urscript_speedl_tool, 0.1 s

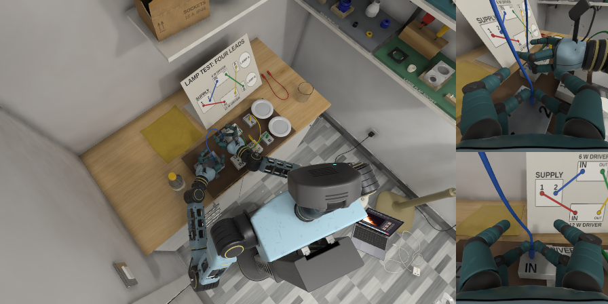R -27 1157 532, -66 23 72, 74 -1 68, 66, tips 19 -41 131, 19 41 131, -19 9 127, -19 -9 126. L -63 1140 411, 33 30 89, 94 0 -35, 66, tips 19 41 131, 19 -41 131, -19 -9 127, -19 8 127. Base. Camera 1260, 0 94 35, 100 0 0

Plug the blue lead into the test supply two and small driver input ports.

speedl(in_tool([-0.010, 0.010, 0.000, 0.00, 0.00, 0.00]), a=5) # right
rq_move(104) # right
set_thumb([0.000, 0.000, 0.000]) # right
set_index([0.000, 0.000, 0.000]) # right
set_middle([0.000, 0.000, 0.000]) # right
set_ring([0.000, 0.000, 0.000]) # right
speedl(in_tool([-0.017, -0.007, 0.010, 0.00, 0.00, 0.00]), a=5) # left
rq_move(105) # left
set_thumb([0.000, 0.000, 0.000]) # left
set_index([0.000, 0.000, 0.000]) # left
set_middle([0.000, 0.000, 0.000]) # left
set_ring([0.000, 0.000, 0.000]) # left
set_base([0.000, 0.000, 0.00])
